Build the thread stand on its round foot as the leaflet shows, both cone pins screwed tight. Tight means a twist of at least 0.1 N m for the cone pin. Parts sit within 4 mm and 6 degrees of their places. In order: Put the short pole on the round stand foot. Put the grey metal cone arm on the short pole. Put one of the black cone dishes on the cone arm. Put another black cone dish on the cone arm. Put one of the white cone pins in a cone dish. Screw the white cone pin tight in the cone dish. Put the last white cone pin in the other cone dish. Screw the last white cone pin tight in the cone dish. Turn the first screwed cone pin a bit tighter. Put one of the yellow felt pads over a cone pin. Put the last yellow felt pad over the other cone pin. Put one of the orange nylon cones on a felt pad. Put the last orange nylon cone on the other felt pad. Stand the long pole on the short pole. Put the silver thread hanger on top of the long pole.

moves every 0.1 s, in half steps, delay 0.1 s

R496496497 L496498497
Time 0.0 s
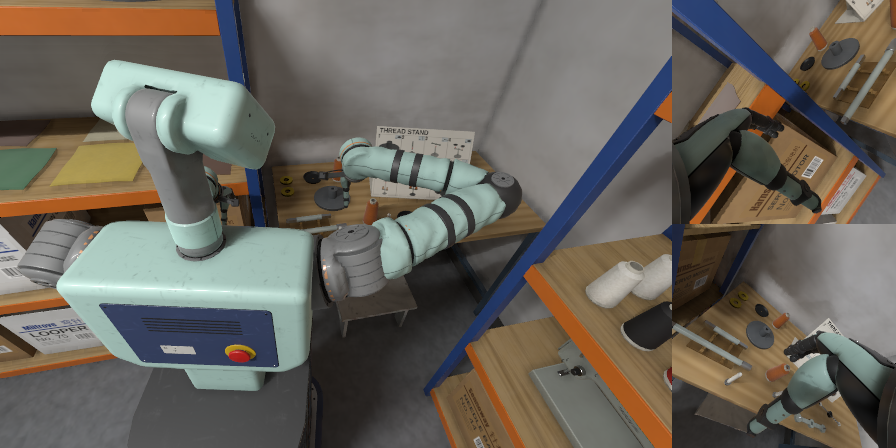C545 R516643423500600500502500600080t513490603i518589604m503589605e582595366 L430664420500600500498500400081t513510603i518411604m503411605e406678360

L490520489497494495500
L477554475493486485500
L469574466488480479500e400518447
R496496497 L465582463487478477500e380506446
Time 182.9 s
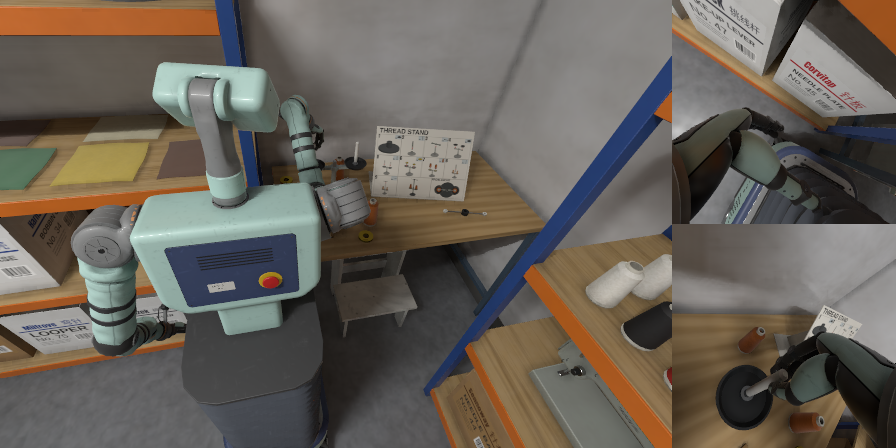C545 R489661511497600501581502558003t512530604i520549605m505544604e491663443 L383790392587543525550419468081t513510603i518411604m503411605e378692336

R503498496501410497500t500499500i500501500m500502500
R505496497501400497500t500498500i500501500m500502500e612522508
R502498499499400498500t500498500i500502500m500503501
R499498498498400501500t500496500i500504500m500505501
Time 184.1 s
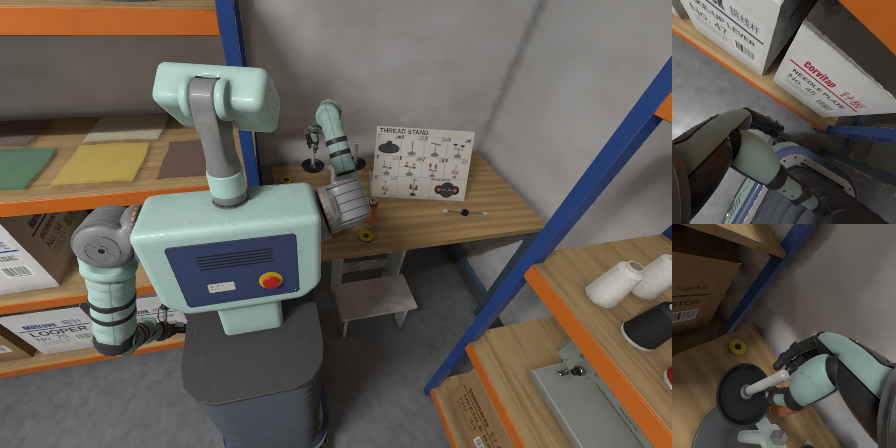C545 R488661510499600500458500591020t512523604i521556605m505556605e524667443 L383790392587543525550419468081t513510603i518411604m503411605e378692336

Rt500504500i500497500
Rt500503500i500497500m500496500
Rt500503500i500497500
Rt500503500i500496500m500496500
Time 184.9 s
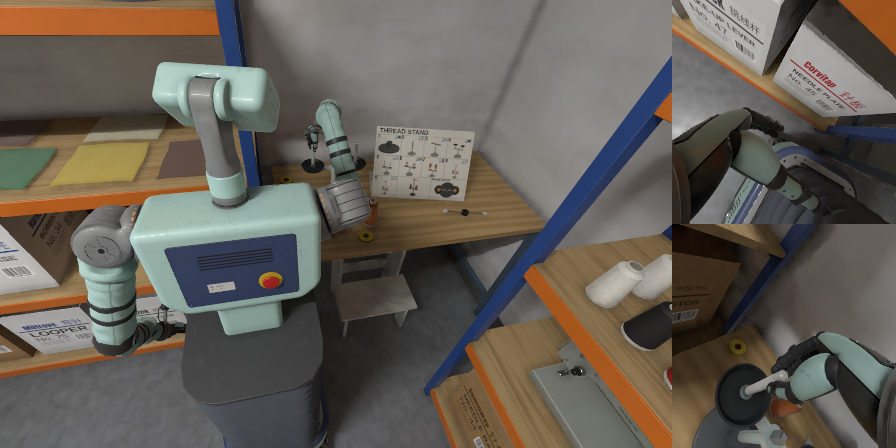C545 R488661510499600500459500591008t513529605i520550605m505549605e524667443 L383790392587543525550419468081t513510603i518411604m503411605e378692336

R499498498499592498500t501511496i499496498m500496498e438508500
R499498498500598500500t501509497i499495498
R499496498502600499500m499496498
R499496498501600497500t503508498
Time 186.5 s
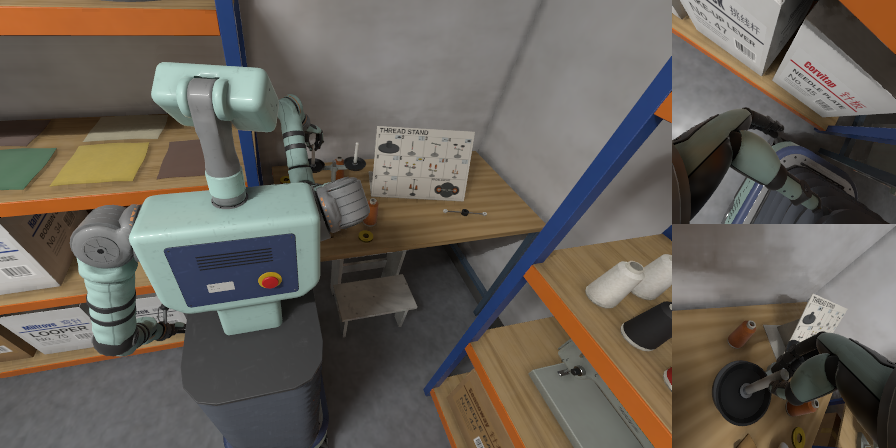C545 R488661510500600500580500560005t512531604i520550605m505547604e489664441 L383790392587543525549419468081t513510603i518411604m503411605e378692336

R505496497500390500500t499498500i500501500m500502500
R503498496500390500500t499498500i500501500m500503500e621504508
R499498498499390503500t500497500i500502500m500504500
R501496497499390503500t500495500i500504500m500506500
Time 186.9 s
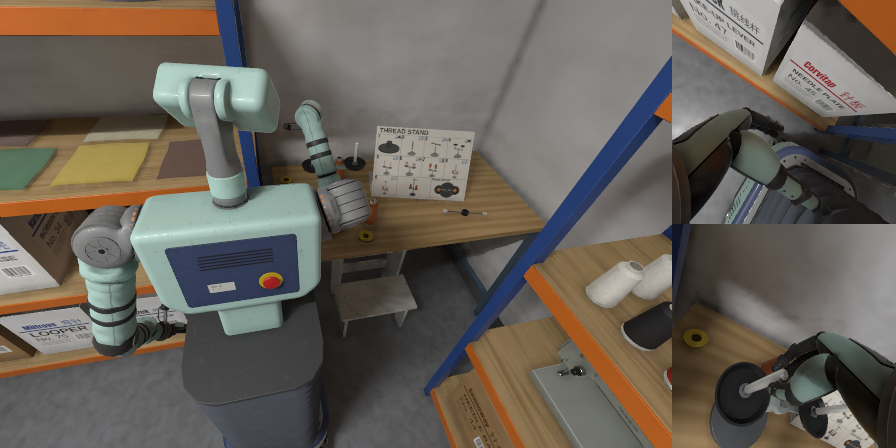C545 R488661510501600500512500599009t512529604i520553605m505549605e513669442 L383790392587543525550419468081t513510603i518411604m503411605e378692336

R501494497501398502500t501495500m500506500
R501494497502436504500i500502500
R502494499500478504500
R502496499499496503500t500499500
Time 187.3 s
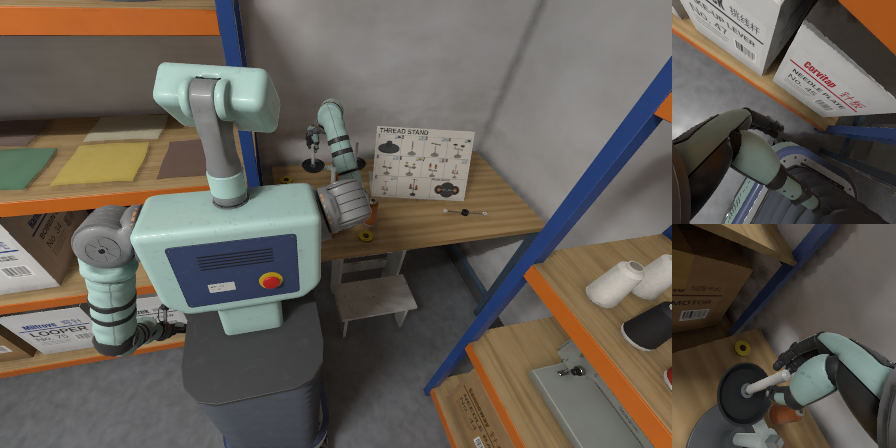C545 R488661510501600501446500584019t512524604i521556605m505555605e526666443 L383790392587543525550419468081t513510603i518411604m503411605e378692336

Rt500502500i499497500m501498500
Rt500504500i499495500m501496500
Ri500495500
Rt500504500i500495500m500496500
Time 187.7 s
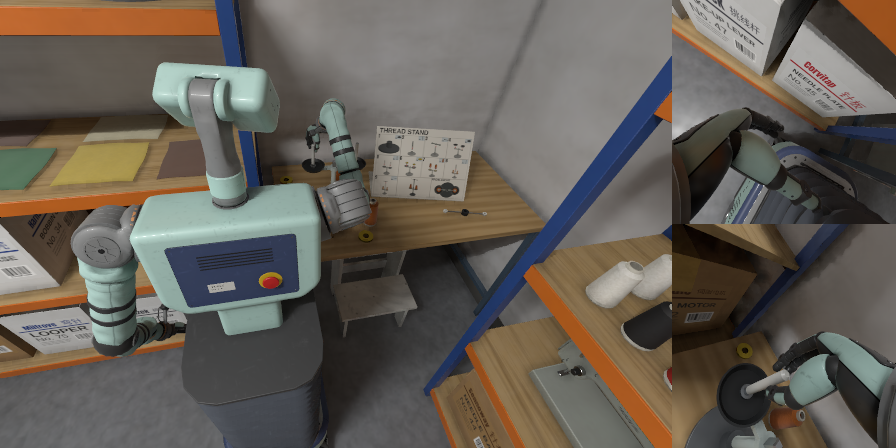C545 R488661510500600500445500583016t513525604i520554605m505554605e526666443 L383790392587543525550419468081t513510603i518411604m503411605e378692336

Rt500503500i500495500m500496500
Rt500503500i500495500m500496500
Ri500499500m500496501
Rt500501500i500498499m499500500
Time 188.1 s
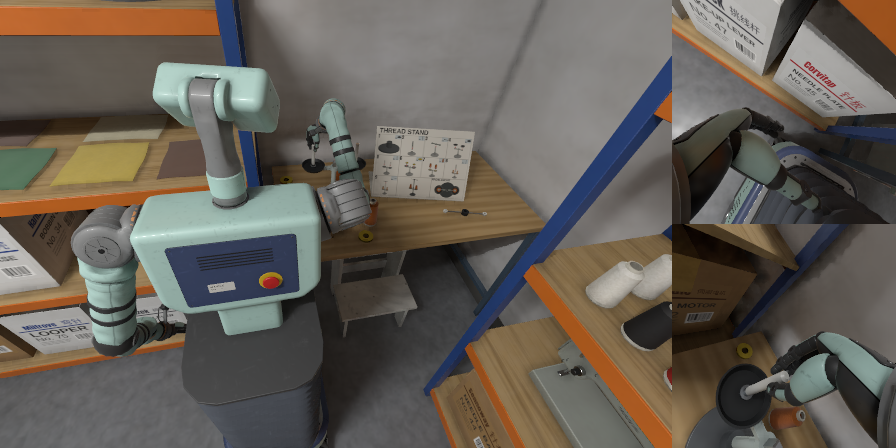C545 R488661510500600500445500583008t513528604i520549606m506549605e526666443 L383790392587543525550419468081t513510603i518411604m503411605e378692336

Rt501506498i499496498m499498498
Rt501511496i499494498m500496497
R501498497500508500500t501513496i498494498m500495498
R499498498500546500500i498493498m500495498e483510497
R499498498500586500500
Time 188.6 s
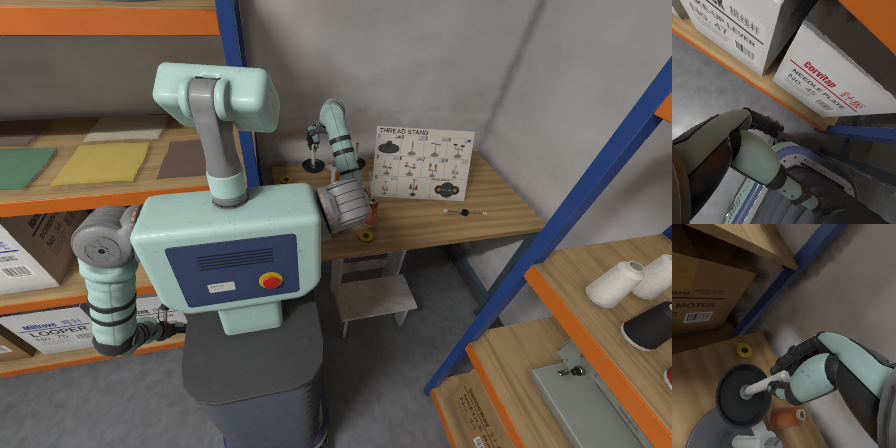C545 R488661510499600500447500585005t513530604i520548605m505548605e526666443 L383790392587543525550419468081t513510603i518411604m503411605e378692336

R501496497500604500500t502512496m500494497
R501496497500608500500t503513495i499493497e413506498
R499496498499608498500
R499498498499594498500t502510497i499495498m499495498
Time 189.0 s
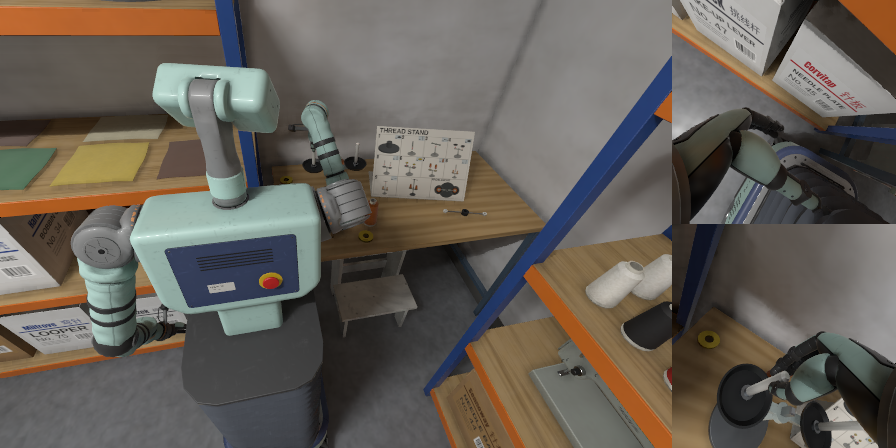C545 R488661510499600500516500599005t512530604i520547605m506549605e514668443 L383790392587543525550419468081t513510603i518411604m503411605e378692336

R499498498501518497500t501503499i499499499m500498499
R501496497502436499500t500499500i499501500m500501500e578504506
R505496497502398499500t500499500i500501500
R507496497500392500500t499498500i500501500m500502500
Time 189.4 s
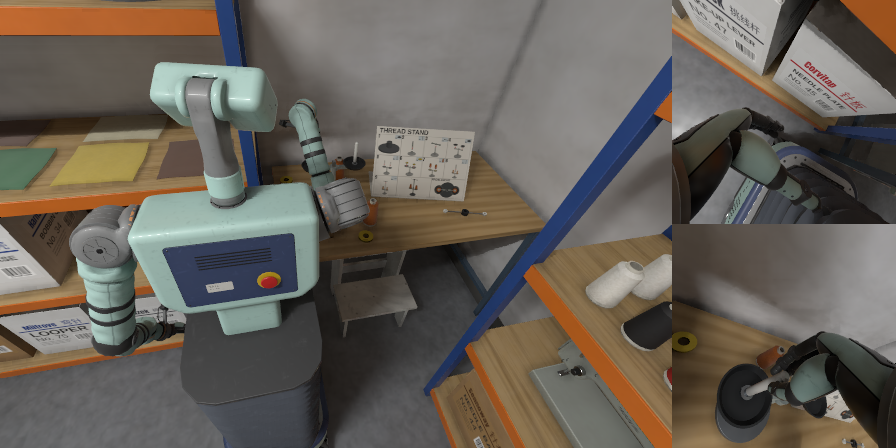C545 R487661510500600500531500595007t512529604i520548605m506549605e509668443 L383790392587543525549419468081t513510603i518411604m503411605e378692336

R503496496500390500500t499498500i500502500m500503500
R501496497501398502500t499495500i500507500m500506500
R500496500502436504500t500495500i500507500
Rt501497500i500505500
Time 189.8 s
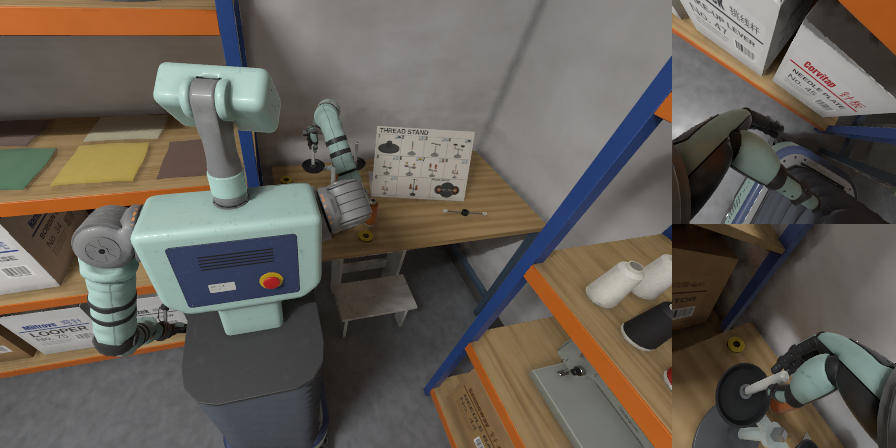C545 R488661510501600500453501588013t512526604i520551605m506553605e527665443 L383790392587543525550419468081t513510603i518411604m503411605e378692336

R501496497
Rt501504500i500497500m500498500
Rt500505500i500495500m500496500
Ri500495500
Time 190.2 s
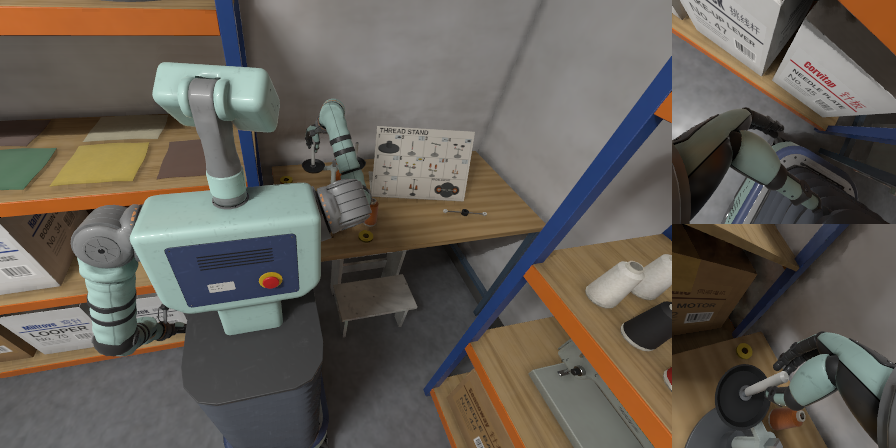C545 R488661510500600500445499583019t512524604i520556605m506555605e527665443 L383790392587543525550419468081t513510603i518411604m503411605e378692336

Rt500504500i500495500m500496500
Rt500504500i500495500m500496500
Rt500504500i500495500m500496500
R501496497500506500500t500499500i500499500m500496501
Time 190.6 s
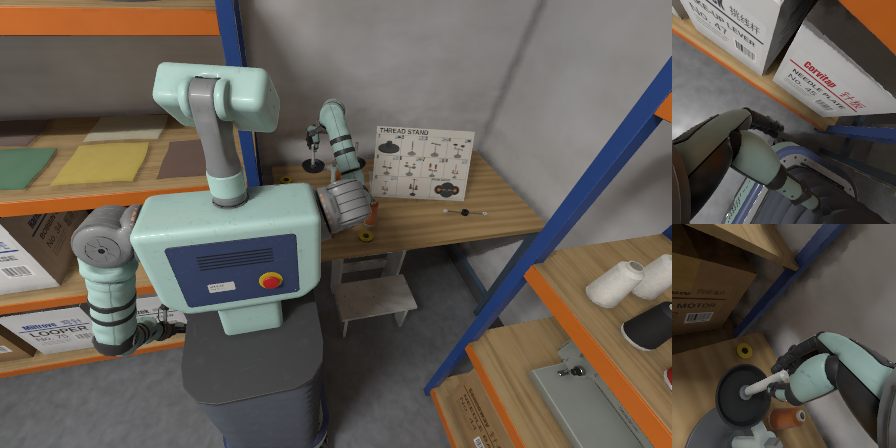C545 R488661510499600500445499584009t512529604i520550606m506550605e527665443 L383790392587543525550419468081t513510603i518411604m503411605e378692336

R501496497499544498500t500501499i500498499m500499500e484508499
R501498497497586499500t501507498i499496499m500499499
R499498498500606500500t502514496i498493498m499497497e445512499
R499496498502610499500t503516495i498492497m499494497
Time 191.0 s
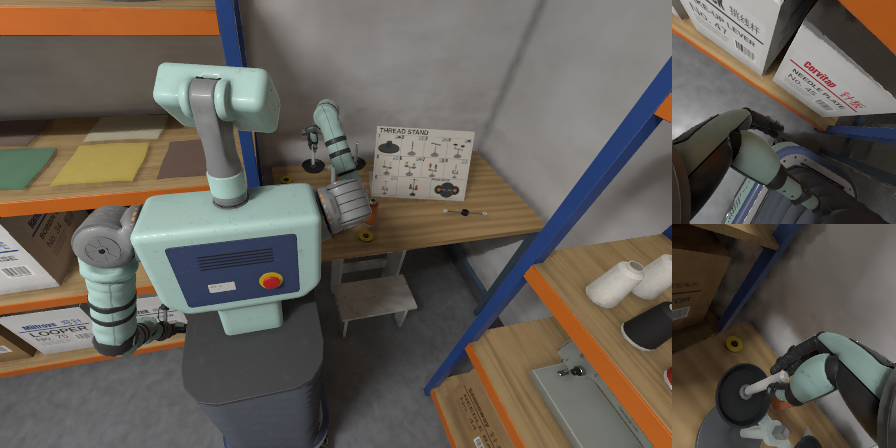C545 R488661510500600499475501597007t512529604i521548606m506549605e524666443 L383790392587543525550419468081t513510603i518411604m503411605e378692336

R499496498500608500500
R499498498500602500500
R498498496501564497500i498491497
hold
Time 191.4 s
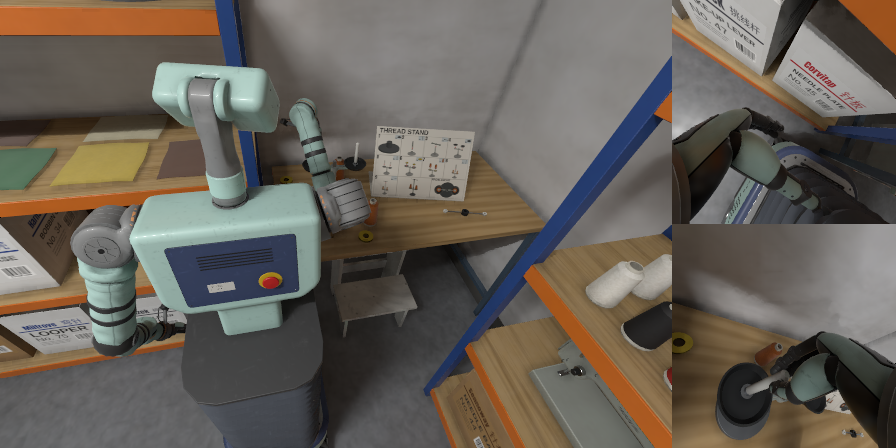C545 R488661510498600500553501585004t511531604i521548605m505548605e503667443 L383790392587543525550419468081t513510603i518411604m503411605e378692336

R503496496t504511496i498492497m500495498
Rt504509497i498493497m500496498
hold
Ri498494498
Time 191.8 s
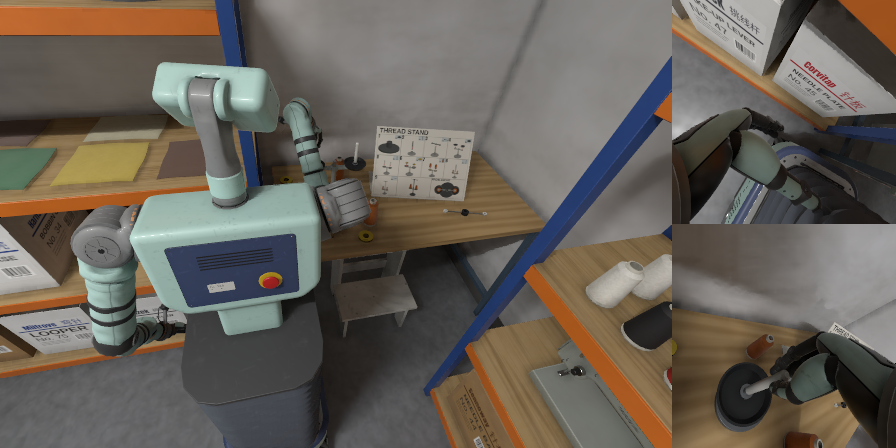C545 R488661510500600500560500580004t511531604i521548605m505548605e499667442 L383790392587543525550419468081t513510603i518411604m503411605e378692336

R500496500500476500500t502505499i499497499m500498499
R502496499500432500500t500501500i500499500m500500501e586506509
R504496498500402500500t500499500i500501500m500501500
R505498497501392502500t499499500i500501500m500502500
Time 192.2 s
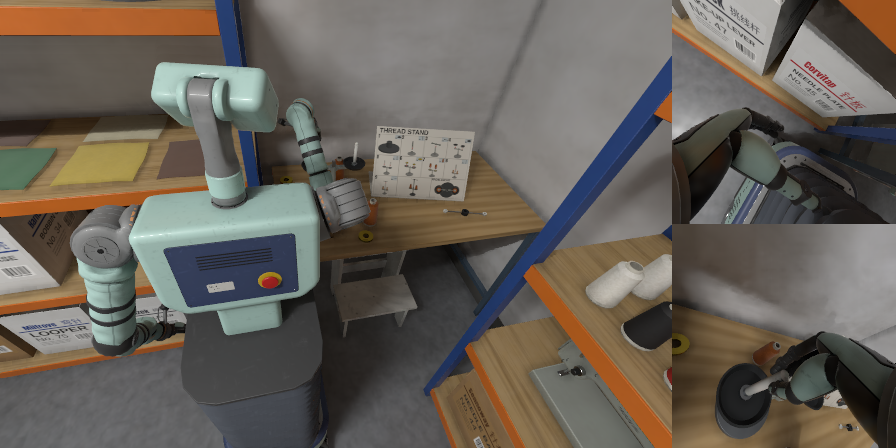C545 R488661510500600500540500592006t512530604i521549606m505548605e507668443 L383790392587543525549419468081t513510603i518411604m503411605e378692336

R505496496499392503500t499498499i500502499m500503499
R503496496499392503500t499498500i500502500m500503500
R500496500501416502500t500494500i500507500m500506501
R502496499502458504500t501495500i499506500m500505501
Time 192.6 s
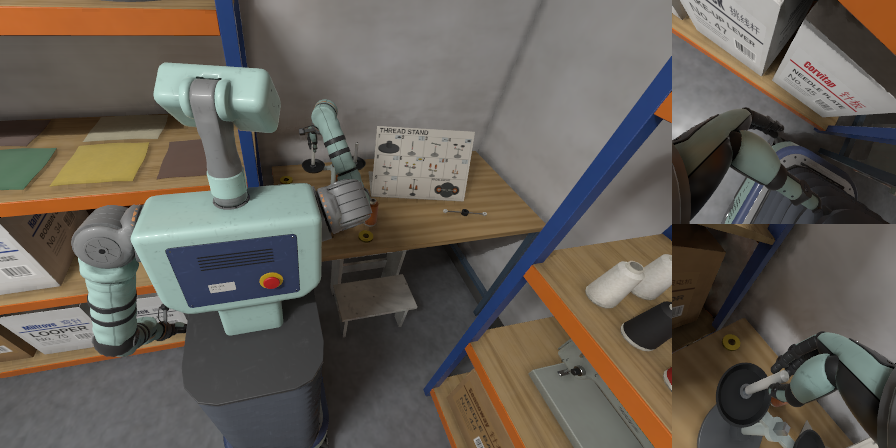C545 R488661510501600499461501592010t511528604i521551605m505551604e527665443 L383790392587543525550419468081t513510603i518411604m503411605e378692336

R501496497
Rt501498500i499501500
Rt501505500i500495500m501495500
hold
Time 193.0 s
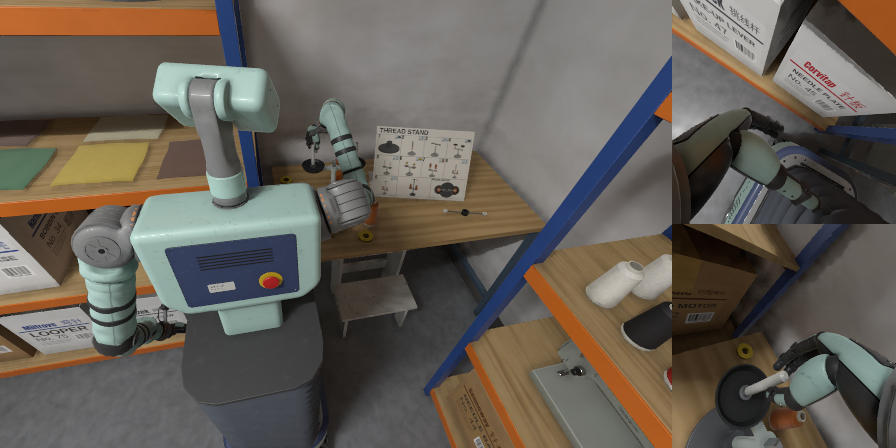C545 R488661510499600500445500583020t512523604i520557605m505556605e529664443 L383790392587543525550419468081t513510603i518411604m503411605e378692336

Ri500494500m500494500
Rt500504500i500494500m500494500
Rt500504501i500494500m500494500
Rt500499500i500494499m500494499
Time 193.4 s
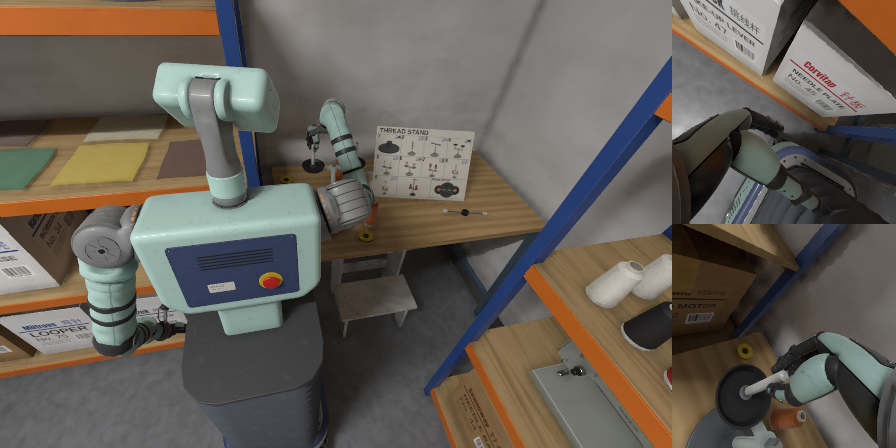C545 R488661510499600500445500583009t512528604i520550606m505549606e529664443 L383790392587543525550419468081t513510603i518411604m503411605e378692336

R501498497499524498500t501503499i499497499m500498499e490506498
R502498499499568498500t501510496i499496498m499497497
R499498498500598500500t502517494i498495498m499495497e461512501
R499498498500608500500i498494497
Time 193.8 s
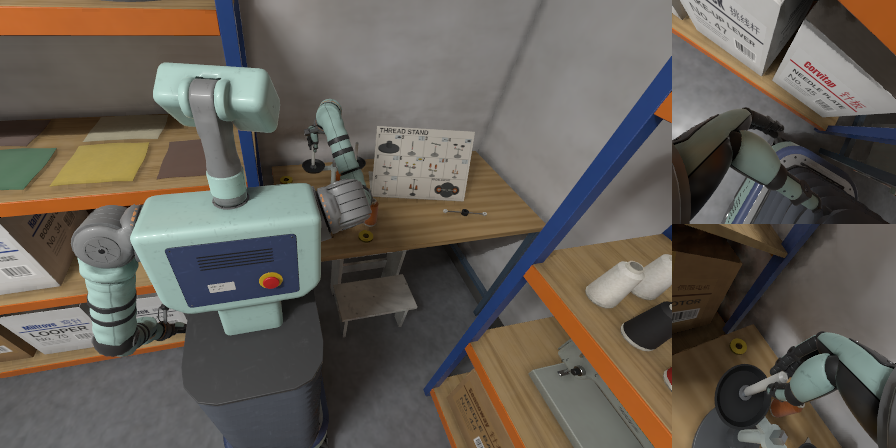C545 R488661510500600499466501594006t512528604i520547606m506546605e527665443 L383790392587543525550419468081t513510603i518411604m503411605e378692336

R499496498500610500500i498492497m500493497
R499496498501608497500
R498496496501582497500t505514495
R497496495501540497500t507514495
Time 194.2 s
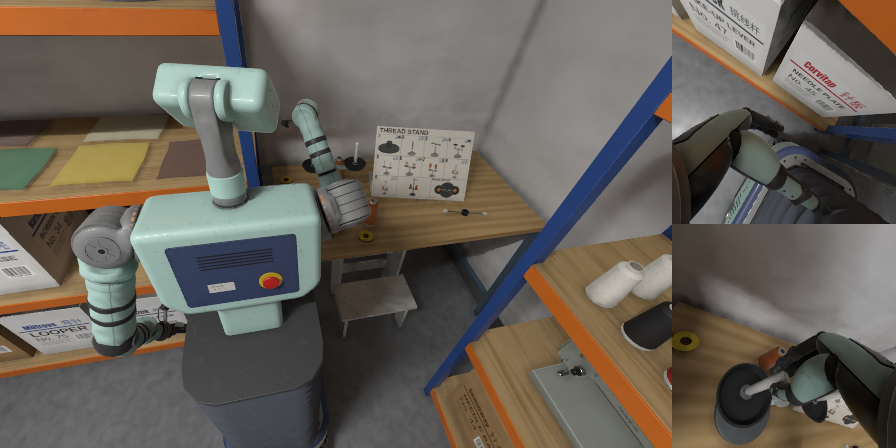C545 R488661510499600500546501589004t509530604i520547605m506547605e508667444 L383790392587543525550419468081t513510603i518411604m503411605e378692336

hold
hold
R504498498
hold
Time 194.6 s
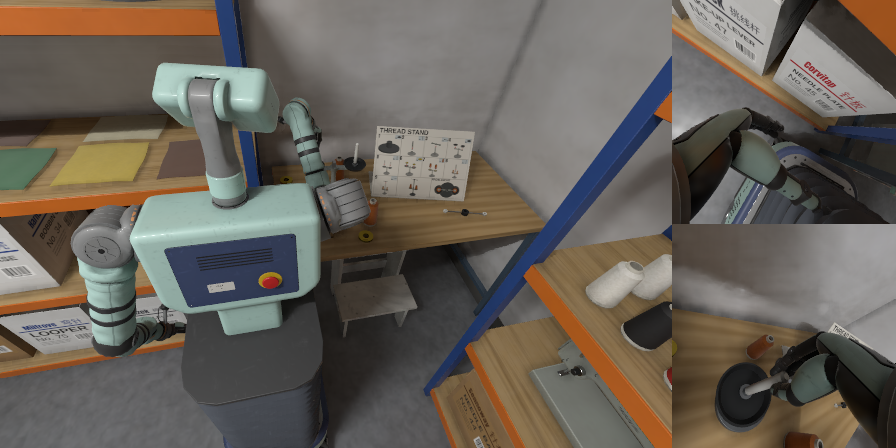C545 R488661510500600500561500580004t509530604i520546605m506547606e501667443 L383790392587543525550419468081t513510603i518411604m503411605e378692336

Rt509514495i498494498m499491496
hold
R502496499500484500500t506509498i499496499m499495498
R502496499500442500500t500502500i500499500m500499500
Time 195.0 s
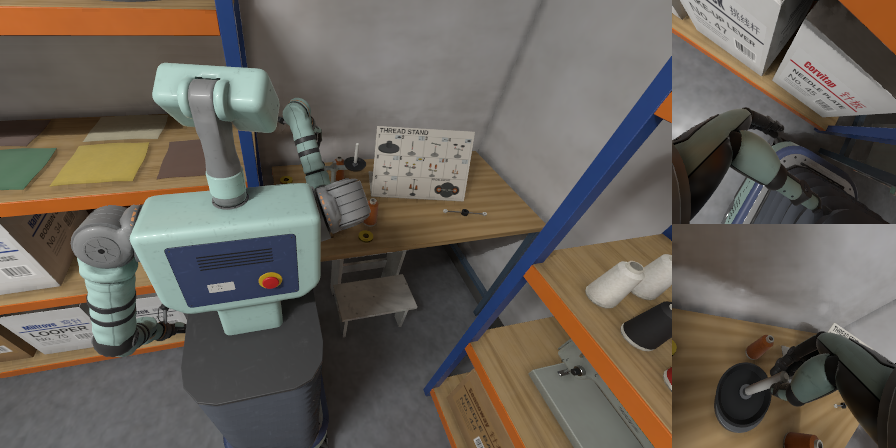C545 R488661510500600500560500580004t509530604i520547605m506547606e501667443 L383790392587543525550419468081t513510603i518411604m503411605e378692336

R504496498500406500500t499499500i500500499m500501500
R505496496498394501500t499499499i500501499m500502499
R505498496499392503500t499498499i500501499m500503499
R501496497499390503500t500498500i500502500m500503500
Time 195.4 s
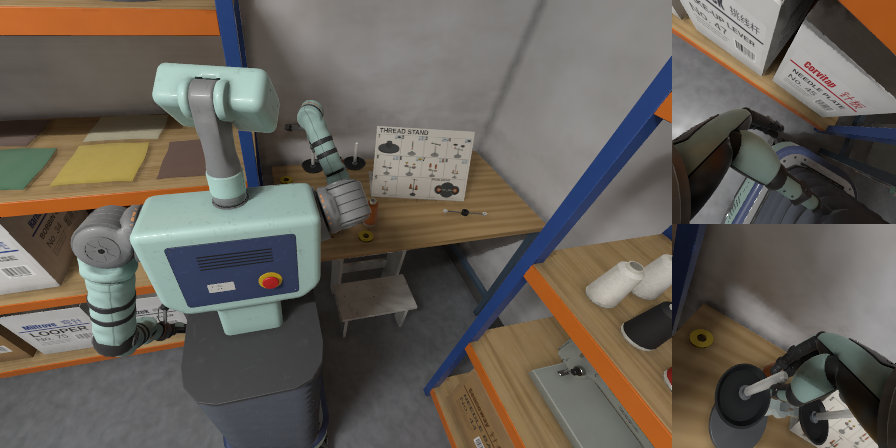C545 R488661510501600500505500600007t509528604i521548605m506548605e521666444 L383790392587543525550419468081t513510603i518411604m503411605e378692336

R500494500501408502500t501494500i500507500m500508500
R502496499502450504500t502495500
R501496497t503497500
Rm500501500
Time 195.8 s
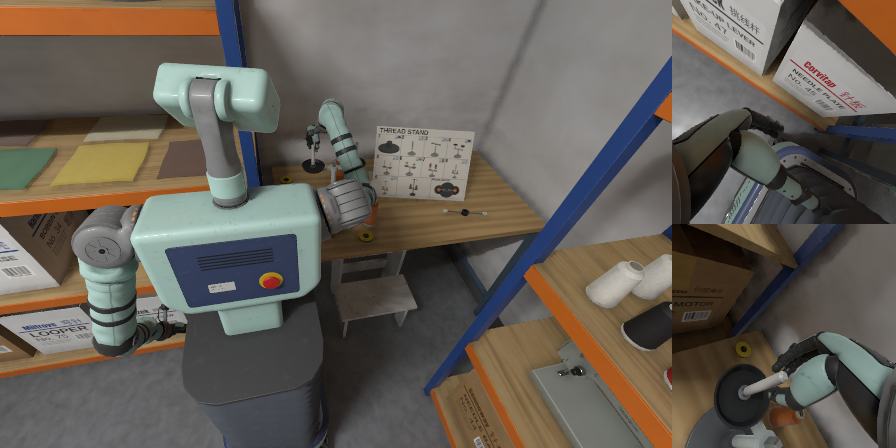C545 R488661510500600500445500584018t510524604i521554605m506555605e531663444 L383790392587543525550419468081t513510603i518411604m503411605e378692336

Rt502505501i499496500m500495500
Rm500495500
Ri500496500m500495500
Rt501505500i500496500m500495500
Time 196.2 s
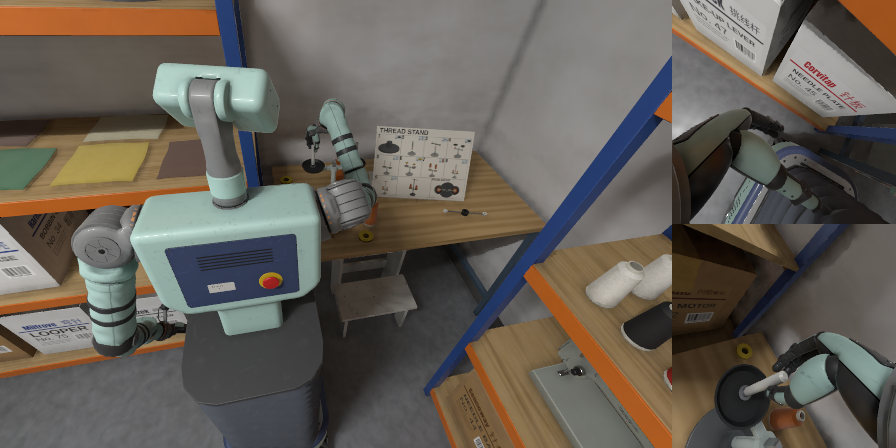C545 R488661510500600500445499583014t512526605i520553605m506553605e531663444 L383790392587543525550419468081t513510603i518411604m503411605e378692336

Rt500505500i500496500m500495500
Rt500505500i500495500m500495500
R501498497500516500500t500501500i500499500m500499500e490504498
R501498497499556498500t501508497i499497498m499498498
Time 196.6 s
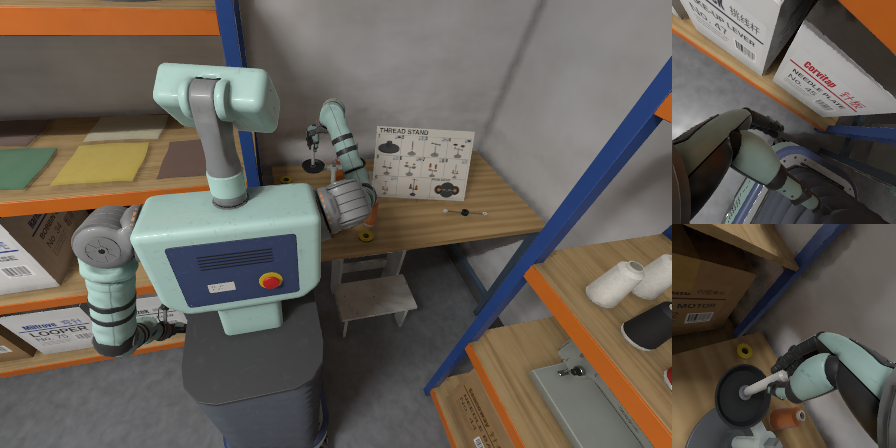C545 R488661510499600500445499583007t512529605i520549606m506548606e531663444 L383790392587543525550419468081t513510603i518411604m503411605e378692336

R499498498497588499500t502515494i498494497m499495497e470508501
R499498498500600500500t503520492i498491497m499491496
R499498498500604500500t504518493i498490497
R499496498500604500500t506516494m500491496e385512500
